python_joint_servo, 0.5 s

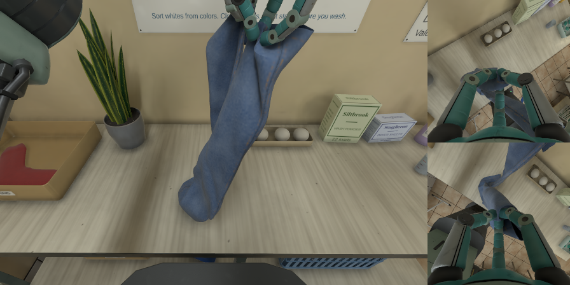R joints 138 26 -82 95 -102 122 -60, 406 -66 1385, 32 14 -94, 11 -99 -11, 2, tips 0 -11 145, 9 1 147, -6 3 147. L joints 124 1 -82 43 -103 109 -74, 589 -67 1384, 30 -41 -86, -7 -91 41, 1, tips 0 5 146, 4 -7 146, -13 -5 144. Torso joints 407. Base. Head 0 42. Camera 110 0 1449, 74 0 -67, 0 -100 0
right.servo_j([2.408, 0.445, -1.436, 1.653, -1.772, 2.134, -1.051])
right.gripper.move(0.002)
right.move_thumb(0.000, -0.011, 0.145)
right.move_index(0.009, 0.001, 0.147)
right.move_middle(-0.006, 0.003, 0.147)
left.servo_j([2.171, 0.016, -1.425, 0.751, -1.802, 1.897, -1.299])
left.gripper.move(0.001)
left.move_thumb(0.000, 0.005, 0.146)
left.move_index(0.004, -0.007, 0.146)
left.move_middle(-0.013, -0.005, 0.144)
torso.move(0.407)
base.move(0.000, 0.000, 0.000)
head.move(0.001, 0.732)

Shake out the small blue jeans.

right.servo_j([2.445, 0.560, -1.490, 1.690, -1.778, 2.179, -1.169])
right.gripper.move(0.039)
right.move_thumb(0.000, 0.016, 0.127)
right.move_index(-0.028, -0.016, 0.113)
right.move_middle(0.030, -0.018, 0.111)
left.servo_j([2.140, -0.046, -1.360, 0.772, -1.810, 1.751, -1.150])
left.gripper.move(0.036)
left.move_thumb(0.000, -0.024, 0.124)
left.move_index(-0.029, 0.016, 0.113)
left.move_middle(0.018, 0.010, 0.120)
